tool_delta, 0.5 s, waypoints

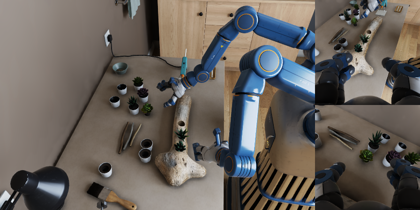R -5 902 1002, -84 54 -9, -21 -18 96, 88, tips 0 -56 116, 15 54 118, -15 54 118. L 153 806 597, -27 60 75, 95 3 31, 56, tips 0 40 116, 16 -38 117, -15 -39 117. Camera 1027, -3 69 72, 100 5 0

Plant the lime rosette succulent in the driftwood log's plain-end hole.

R488494618500499500501t500500501i500500500m500500500 L500500500500500500501t500501500i499500500m500500500
